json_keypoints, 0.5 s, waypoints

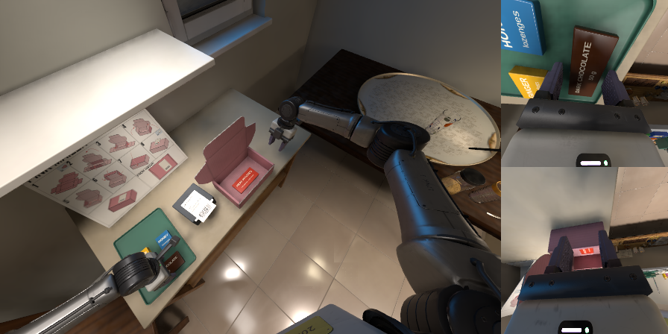R 585 -298 891, -14 27 -95, -88 -47 0, 44. L 300 267 811, 0 1 -100, -92 -39 0, 65. Base. Head -22 61. Camera 220 -25 1490, 44 -18 -88, -37 -93 0
{"right": {"points": [602.2, -331.1, 1005.1, 613.7, -283.4, 891.0, 557.2, -313.3, 890.7]}, "left": {"points": [300.6, 266.2, 931.1, 261.0, 250.6, 811.1, 339.4, 284.3, 811.1]}, "base": [0.0, 0.0, 0.000], "head": [-0.383, 1.072]}

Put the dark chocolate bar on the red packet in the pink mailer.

{"right": {"points": [601.7, -330.9, 1004.4, 613.3, -283.2, 890.3, 556.8, -313.1, 890.0]}, "left": {"points": [301.2, 266.1, 917.0, 263.5, 251.6, 796.9, 338.4, 283.1, 797.0]}, "base": [0.2, -0.1, 0.001], "head": [-0.374, 1.072]}
